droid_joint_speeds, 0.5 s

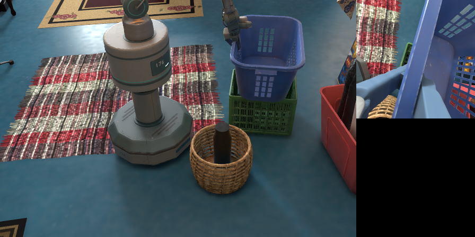R joints -51 57 108 96 15 19, 334 480 554, -3 37 -93, 88 45 15, 4. Torso joints 25. Camera 1317 -1184 1694, -51 56 -66, 78 62 -8

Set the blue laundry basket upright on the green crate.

[-0.01, 0.18, -0.07, 0.75, 0.02, -0.76, 1.00, 0.000]
